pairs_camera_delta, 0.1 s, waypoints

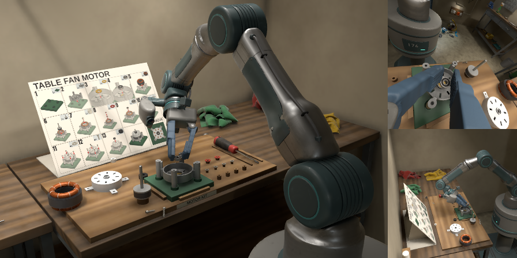R -52 69 1174, 1 82 -57, -99 -8 -14, 20. Base. Camera 579, -2 -94 -35

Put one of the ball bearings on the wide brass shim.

position x=+0 y=+9 z=+1 rotation rx=-0.2 ry=-0.3 rz=-0.3 grip=-2 | base forward=+0 left=+0 turn_left=+0.0
